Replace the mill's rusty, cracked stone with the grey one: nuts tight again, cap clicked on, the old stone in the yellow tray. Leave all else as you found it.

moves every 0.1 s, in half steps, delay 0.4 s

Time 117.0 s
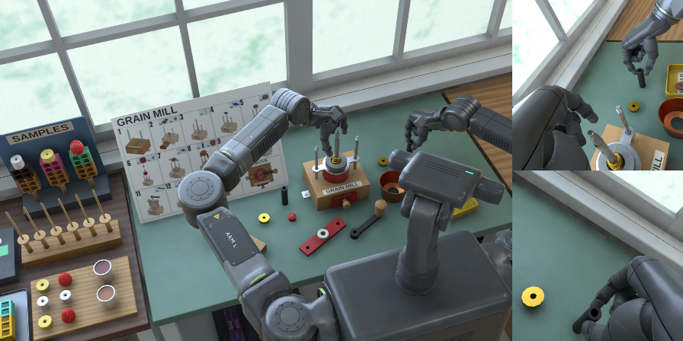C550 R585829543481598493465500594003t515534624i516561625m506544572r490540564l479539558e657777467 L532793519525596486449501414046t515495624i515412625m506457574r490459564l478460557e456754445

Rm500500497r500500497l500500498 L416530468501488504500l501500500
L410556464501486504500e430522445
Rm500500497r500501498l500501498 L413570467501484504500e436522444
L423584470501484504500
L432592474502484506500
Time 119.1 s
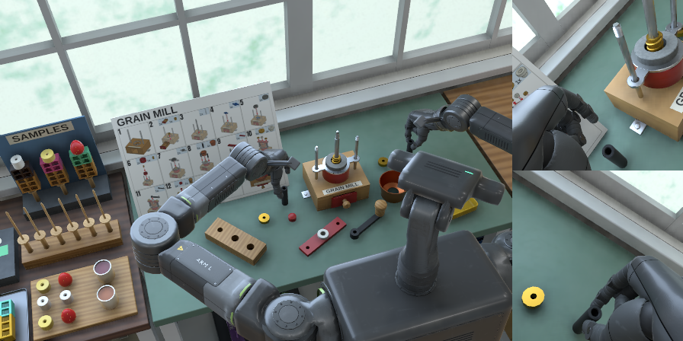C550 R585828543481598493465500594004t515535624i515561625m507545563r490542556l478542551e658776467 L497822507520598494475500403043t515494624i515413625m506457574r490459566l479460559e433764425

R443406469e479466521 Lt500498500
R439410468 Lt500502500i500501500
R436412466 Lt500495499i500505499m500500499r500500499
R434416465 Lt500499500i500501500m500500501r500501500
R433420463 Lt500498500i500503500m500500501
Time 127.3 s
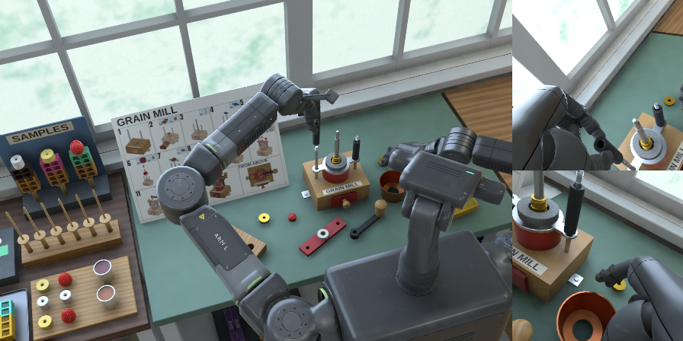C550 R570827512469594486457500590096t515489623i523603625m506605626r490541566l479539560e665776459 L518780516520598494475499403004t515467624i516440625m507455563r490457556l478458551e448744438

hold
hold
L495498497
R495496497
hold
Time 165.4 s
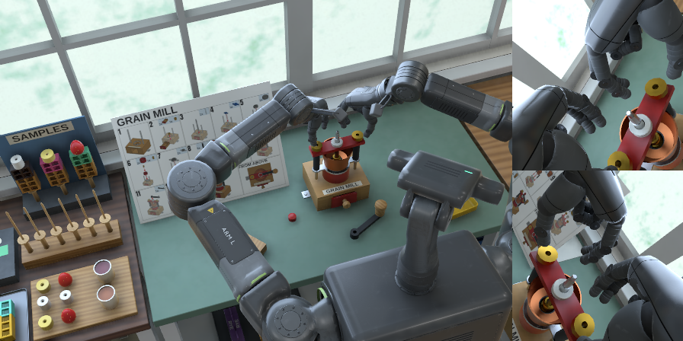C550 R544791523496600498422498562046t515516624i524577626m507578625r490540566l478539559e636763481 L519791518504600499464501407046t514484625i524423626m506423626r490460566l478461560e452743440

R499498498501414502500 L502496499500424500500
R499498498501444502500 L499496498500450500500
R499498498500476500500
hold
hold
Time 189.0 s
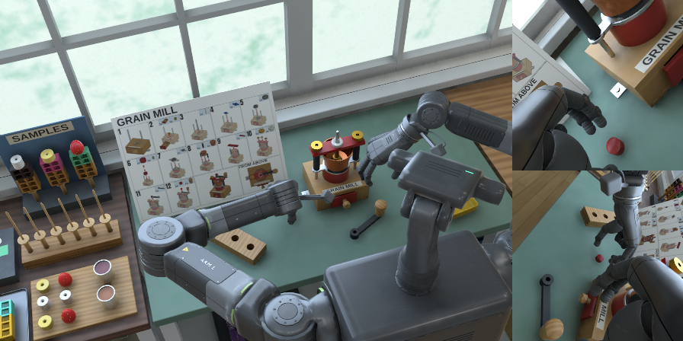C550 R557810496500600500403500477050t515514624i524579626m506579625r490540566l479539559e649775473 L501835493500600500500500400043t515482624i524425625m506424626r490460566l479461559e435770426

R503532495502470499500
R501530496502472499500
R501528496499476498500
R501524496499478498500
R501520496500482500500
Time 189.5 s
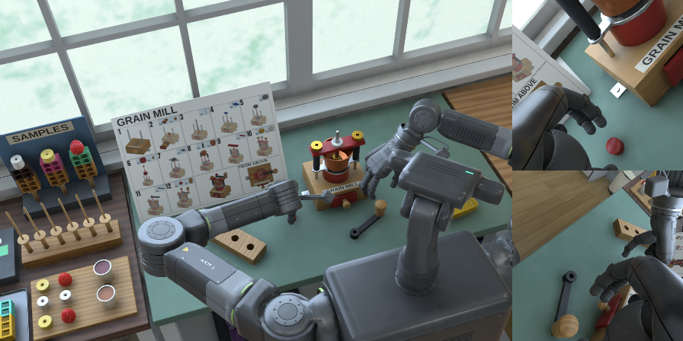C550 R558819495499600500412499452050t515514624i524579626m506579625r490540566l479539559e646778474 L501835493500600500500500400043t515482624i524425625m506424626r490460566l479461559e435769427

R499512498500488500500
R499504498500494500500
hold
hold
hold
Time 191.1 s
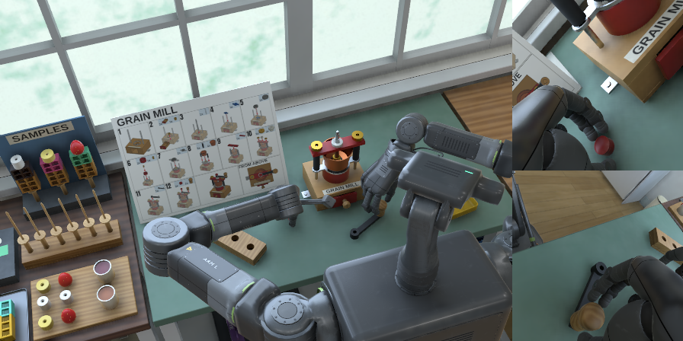C550 R558833495500600500424500434033t515521624i524568626m506570625r490540566l479539559e641785475 L501841494500600499500499400025t515475624i524434625m506435626r490460566l479461559e436773428

Rm500495500 Lt500500499i500505500m500501499
Rt500507498i499494498m500498499 Lt501489497i499504498m500505497r500500499
Rt501520495i498489497m500495497r500500497l500500498 Lt502477492i498508496m500510495r500500497l500500498
Rt501520495 Lt503473491i498509496m500512495l501500497
Rt502521495i498489497m500493497r500500497l501500497 Lt502480493i498509497m500510496r500500497
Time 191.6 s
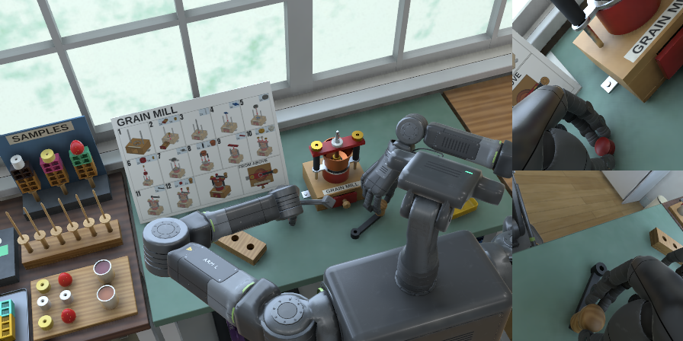C550 R558833494500600500425500434026t515522625i524564626m506564625r490540566l479539559e641784475 L501841494500600499500499400015t515471625i524440626m506442626r490460566l479461559e436773428

Rt503522494i498488497m499492497r500500497 Lt502481494r500500497l501499497
Rr500500497l501501498 Lm499511495
Rt503522494i498487496r500500497l500500498 Lr500500497l500500498
R502492499t503523493m500491496r500500497l500500498 Lr500500497l500500498
R502476499500502500500t503524493i498486495l500500498
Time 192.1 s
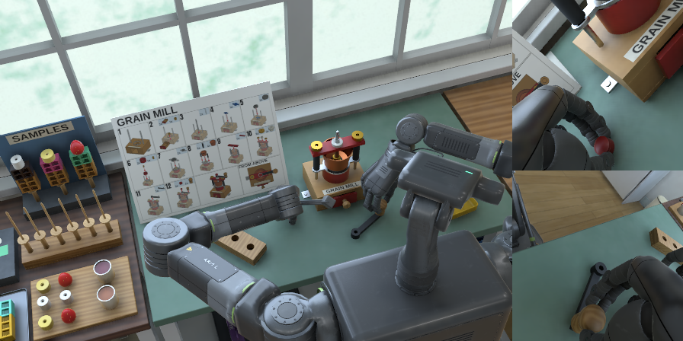C550 R558833495500600500425500434023t514525624i524562625m507563625r490540563l479539557e641784475 L501841494500600499500499400013t515469624i524440625m507442626r490460563l479461556e436773428

R501454502500506500500r500501497l500501498
R497430505500510500500t503525493l500501498e506466507 Lr500499498l500499498
R497410511500516500500t504525492r500501498l500501498
R495396520500520500500t504528491i497484494m499489495r500501498
R496392528500520500500t504529490l500501499 Li499509497r499499499l500499499
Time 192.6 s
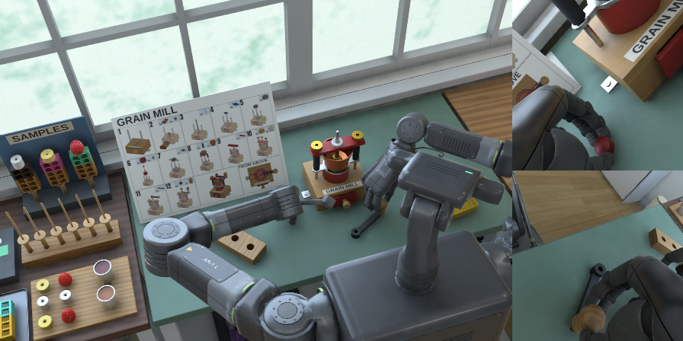C550 R559830495500600500424500435022t514525624i524562626m506563625r490540559l479540554e642783475 L501842494500600499500499400013t515469624i523440625m507442626r490460559l479460553e436773428

R494394535500520500500i497483494r499501499
R493394542500520500500r499502499e482450516
R492396544500520500500e477448515 Lr500498499
R493398548500520500500e473448514
R492400550500520500500e467450514
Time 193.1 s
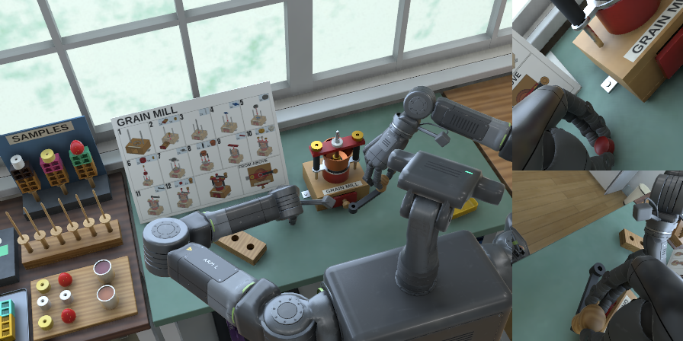C550 R558807500500600500415500447022t514525624i524562626m505563625r490542556l478542551e641772478 L501841494500600499500499400013t515469624i524441625m507442626r490459557l478459551e436773428

R493406554500520500500e459450516
R491414557500520500500e458452512
R492432552502516499500
R492456544502512499500
R494488531502508499500
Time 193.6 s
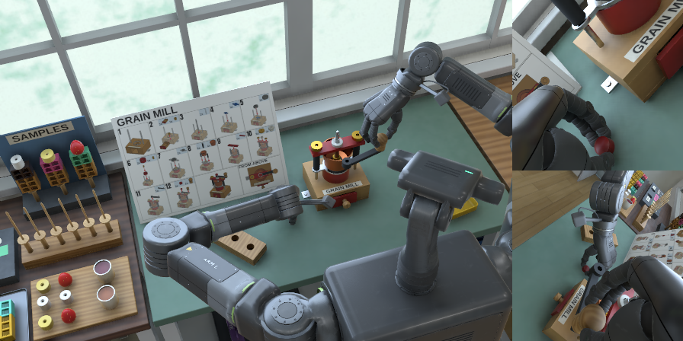C550 R556782513500600500407500463022t514526624i525562626m505563625r490543556l478542551e633759482 L501842494500600499500499400013t515469624i524441625m507442626r490457556l478458551e436773428

R499514517500508500500
R500522506
hold
R499502498502500501500t505528490i496482493
hold
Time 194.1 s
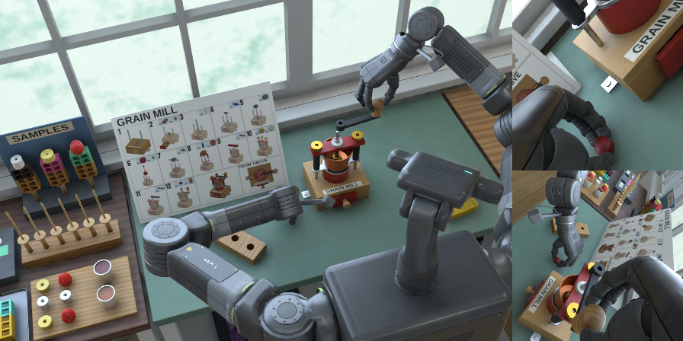C550 R554771524500600500403500474022t514526624i525562626m505563625r490543556l478542551e626753484 L501842494500600499500499400013t515469624i524441625m507442626r490457556l478458551e436773428

hold
hold
hold
R499502498496498501500
R500508500493498504500
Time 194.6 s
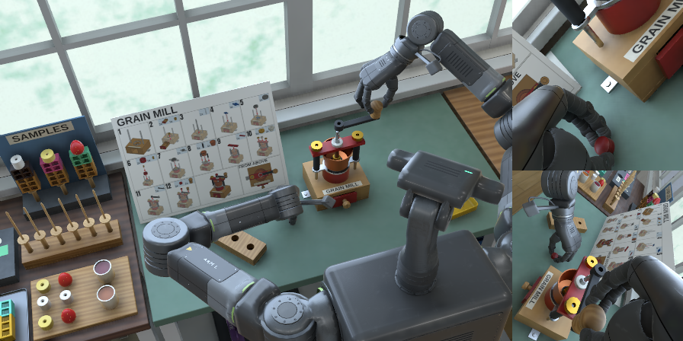C550 R554774525500600501403500476022t515526624i523562626m505563625r490543556l478542551e627755484 L501841494500600499500499400013t515469624i524441625m507442626r490457556l478458551e436773428

R498514501493496504500
R498516501493498504500
R499516498496498501500
R502514499
R501508498
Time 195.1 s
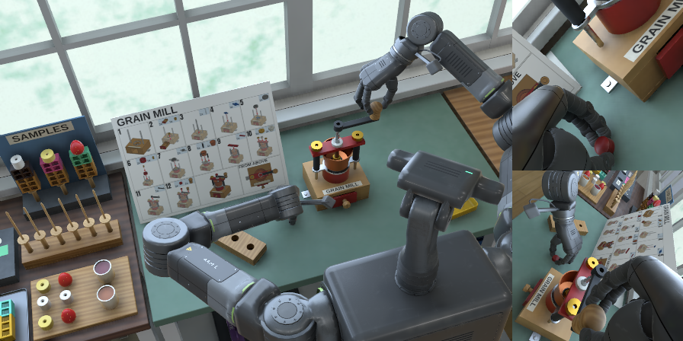C550 R554775525498600497403497474022t515526624i523562626m505563625r490543556l478542551e626756484 L501842494500600499500499400013t515469624i524441625m507442626r490457556l478458551e436773428

R499502498
hold
hold
hold
hold
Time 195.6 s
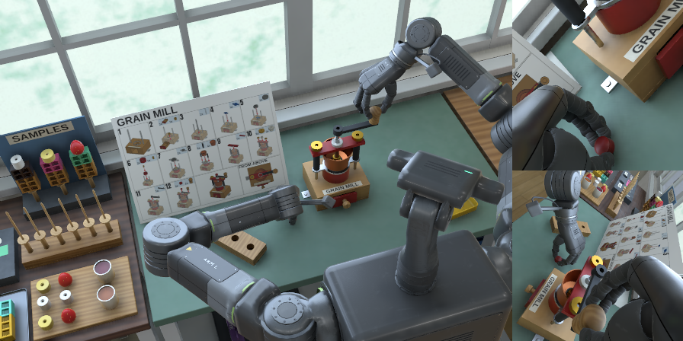C550 R554779525498600495404496474022t515526624i523563626m505563625r490543556l478542551e626758484 L501841494500600499500499400013t515469624i524441625m507442626r490457556l478458551e436773428

hold
R501496496
hold
hold
Rt503528491i498481492m501489496
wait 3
R501504498 L499484498
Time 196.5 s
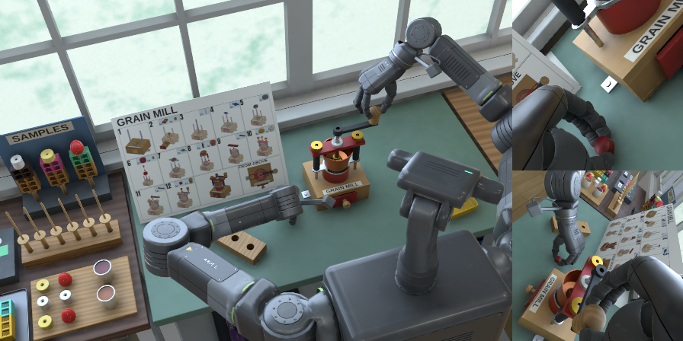C550 R554779525498600495404496474022t515526624i523562626m505563625r490543556l478542551e626758484 L501842494500600499500499400013t515469624i524441625m507442626r490457556l478458551e436773428

R501512498 L501466498
R499516498498502499500 L502442499
R499514498 L504422501e497456503
R499514498 L507404504e499448504
R499514498 L513396509e505442509
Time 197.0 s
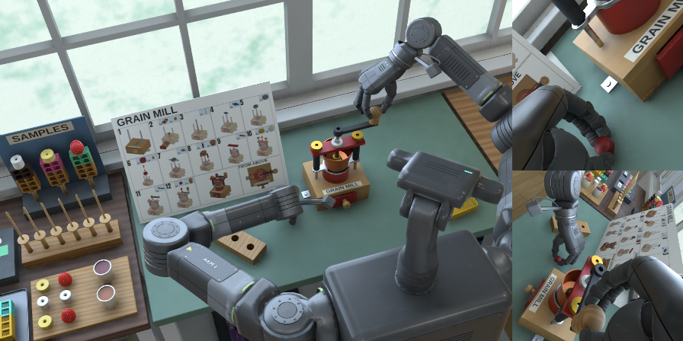C550 R554780525498600495404496474022t515525624i525561625m507563625r490543556l478542551e627759484 L501840494500600499500499400013t515469624i524441625m507442626r490457556l478458551e436772428

R499508498t505529490m499490496 L518390513e515442516
L524394518500498500500e518444518
L529394523e525446522
L534398525e533448526
L540402530e543454533
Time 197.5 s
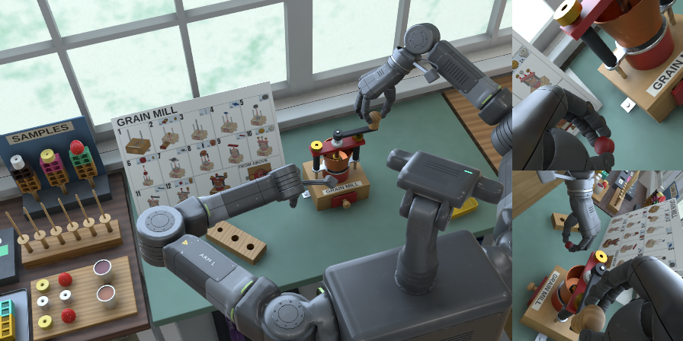C550 R554784525498600494403497475022t514525624i525561625m507563625r490543556l478542551e627761484 L503818495500600500500500400013t515469624i524441625m507442626r490457556l478458551e436759429

L546406537e552454537
L554416543e562456540
L560420547e568460541
L562440549e572472540
L564454550e578476540
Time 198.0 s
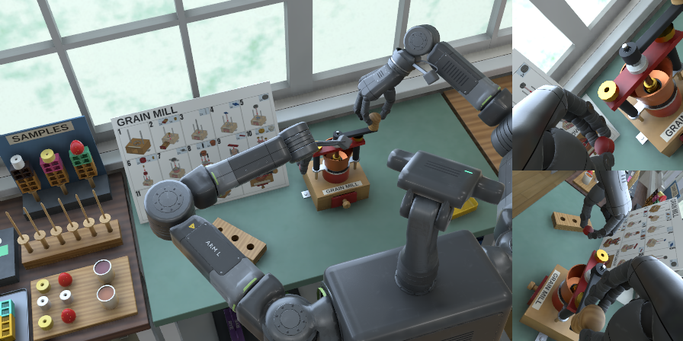C550 R554784525498600494403497475022t515525624i525561625m506563625r490543556l478542551e627761484 L512793502500600499501499400013t515469624i524441625m507442626r490457556l478458551e446746436

L554484543t503480493i498510496m499511494
R499496496 L540504532
L520526517t503477492i498511496m499512494
L508532506t502480493i498509497m499510495
L502522499i498508497
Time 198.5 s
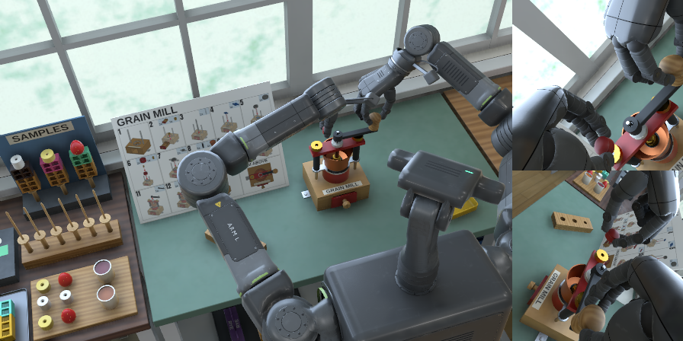C550 R554784525498600494403497475022t515525624i525561625m506563625r490543556l478542551e627761484 L527777515500600499500499400013t515469624i524441625m507442626r490457556l478458551e464739446

Lt501481494
Li498509497
hold
hold
hold
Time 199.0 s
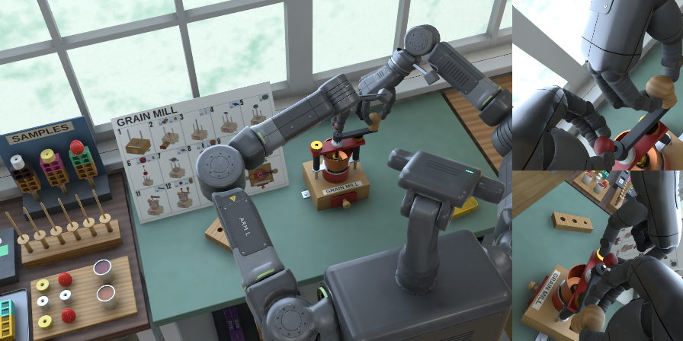C550 R554784525498600494403497475022t515525624i525561625m506563625r490543556l478542551e627761484 L532783519500600499501499400012t516469624i524441625m506442625r490457556l478458551e467742449

L497498497
L495498497
R497496497
Rt506529490i496481492
hold
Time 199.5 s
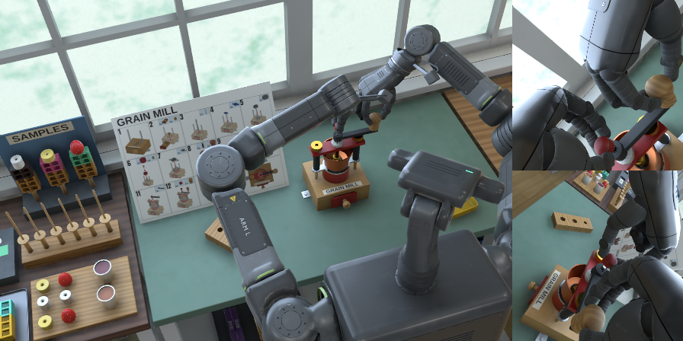C550 R554784525498600494403497475022t515525624i525561625m506563625r490543556l478542551e627761484 L532783519500600499501499400012t516469624i524441625m506442625r490457556l478458551e467742449

hold
hold
L499504498
L498510501499500498500m500509496
L498514501498500499500
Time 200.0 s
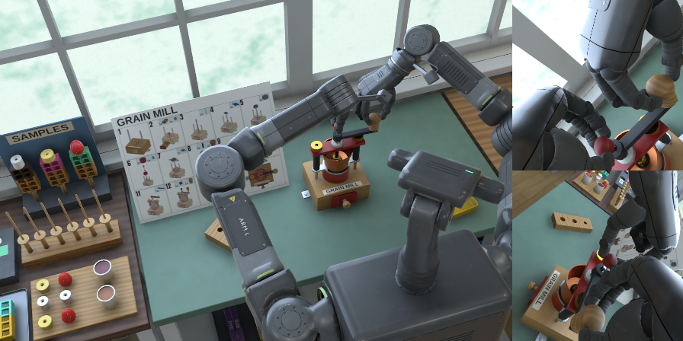C550 R554784525498600494403497475022t516525624i525561625m506562625r490543556l478542551e627761484 L532783519500600499501499400012t516469624i524441625m506442625r490457556l478458551e467742448

L498512499
L499512498
L499510498
hold
L499500496
hold
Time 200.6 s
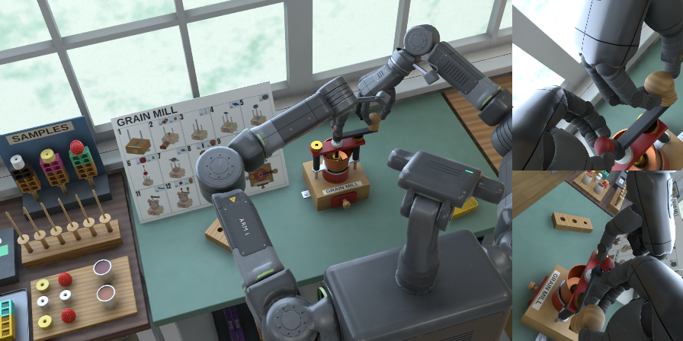C550 R554784525498600494403497475022t516525624i525561625m506562625r490543556l478542551e627761484 L532786519500600498501498400012t516469624i524441625m506442625r490457556l478458551e467744449

hold
Lt500485496i499507498m500507497
L499498496500498500500t500495499i500502499m500502499
Lt500501500i500499500m500499500
Li500498500m500499500
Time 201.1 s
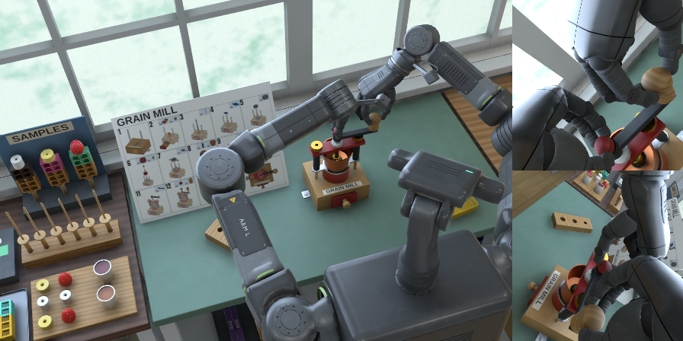C550 R554784525498600494403497475022t516525624i525561625m506562625r490543556l478542551e627761484 L532787519500600498501498400012t516469624i524441625m506442625r490457556l478458551e466745449

Lt501502500i499498500m500499500
L498496499500502500500t500502500i500498500m500498500
L498490499t500505500i500495500m500493500r500501501l500501501
L499484498t500503500m500491499r500501502
L499476496t500501500m500495500r500502506l500501504
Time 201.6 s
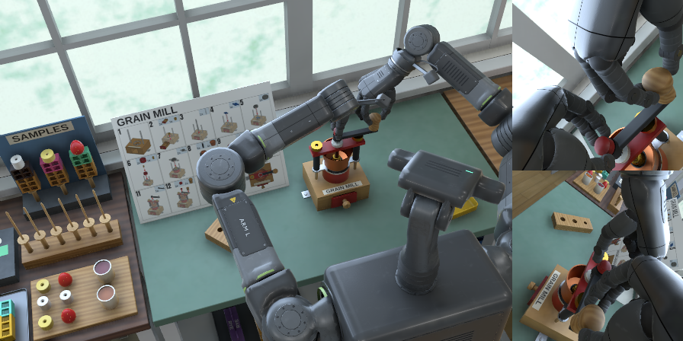C550 R554784525498600494403497475022t516525624i525561625m506562625r490543556l478542551e627761484 L532787519500600498502498400017t515471625i524439625m506440626r490457556l478458551e467744449

L500474494t500499500i499499500r500501504l501501504
L498482494m500501500r500503504l501501506
Lr500501505
L498496499l500501504
Lr500499503l500500502
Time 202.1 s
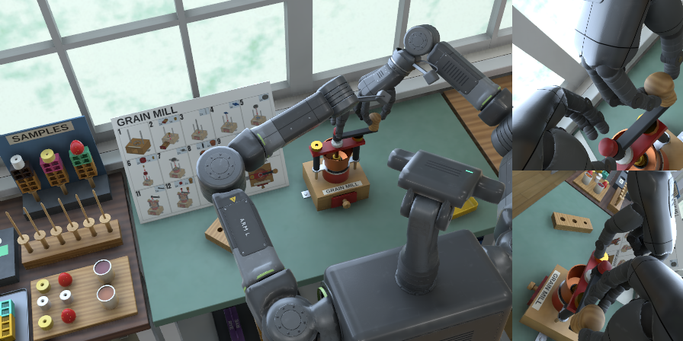C550 R554784525498600494403497475022t516525624i525561625m506562625r490543556l478542551e627761484 L532784519500600498501498400026t515474625i524434625m506433626r490459560l478460554e467743449

hold
Lr500500501
Lt499496500i500502500m500503500
Lt499494500i500505500m500505500
L499498496502498499500m500505500
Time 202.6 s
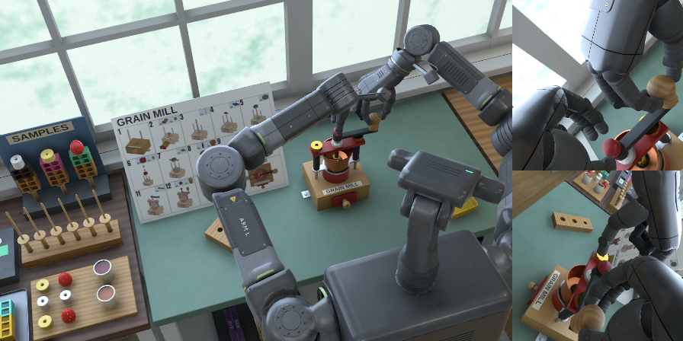C550 R554784525498600494403497475022t516525625i525561625m506562625r490543556l478542551e627761484 L532783519500600498501498400025t516474625i523434625m506433625r490460566l478461559e467743449

Lt500495500i500505500m500505500
L499498498500500500500t500495500i500505500m500505500
Lt500495500i500505500m500505500
Lt500495500i500505500m500505500
L499500496502500499500t500495500i500505500m500505500
Rt504529490i495480491m500491496 L499504496504500499500t500495500i500505500m500505500e495498497
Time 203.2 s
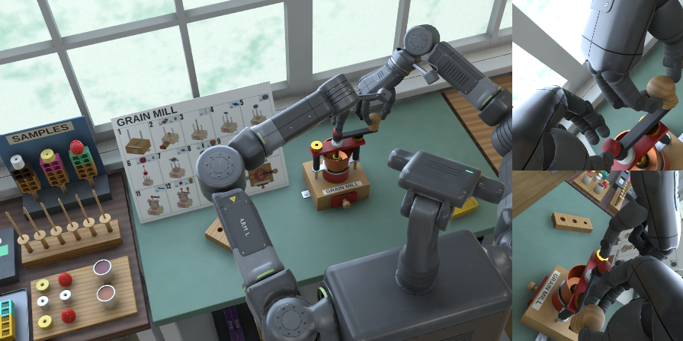C550 R554784525498600494403497475022t516525625i525561625m506562625r490543556l478542551e627761484 L532783519500600499501499400011t515466625i523440625m506440625r490460566l478461559e467743449

L499512498t500496500i500504500m500503500
L499516498t501492497i499504498m500504498r500500499
L499522496t502482493i498509497m499508497r500500497l501500498
Ri498480492 L499526496t503473487i497512494m499512494
L497530497t503478490i498510496m499509496r500500497l501500497
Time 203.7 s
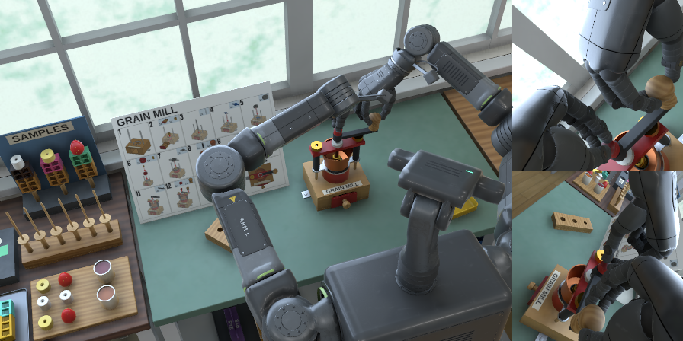C550 R554784525498600494403497475022t515525624i523562625m507562625r490543556l478542551e627761484 L532784519501600500501500400000t515460625i524447626m506448625r490460566l478461559e467742448

L498534499t502484494i498507497m499505498r500500497
L498536499t501490496i499504498m499502499r500500497l500500498
L498534499497500503500t501494498i499502499m500500501r500499498l500499498
L498524499r500499500l500499499
L498510499
